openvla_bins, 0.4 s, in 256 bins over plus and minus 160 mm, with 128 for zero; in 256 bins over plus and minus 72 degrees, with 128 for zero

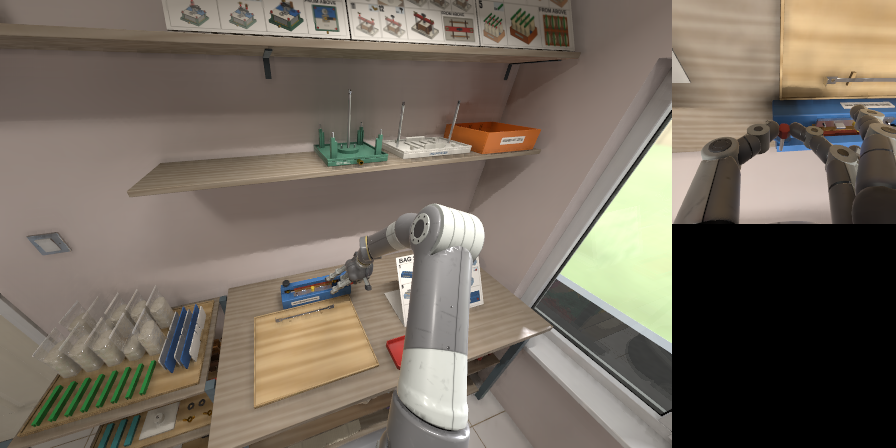R 71 259 1006, -19 63 75, -95 6 -29, 11, tips 0 -18 175, 30 95 176, 0 16 177, -30 105 172. Base. Camera 886, 0 -85 -53

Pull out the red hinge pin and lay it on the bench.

142 105 115 127 168 150 0 128 128 128 128 128 128 128 128 128 128 128 128 128 128 128
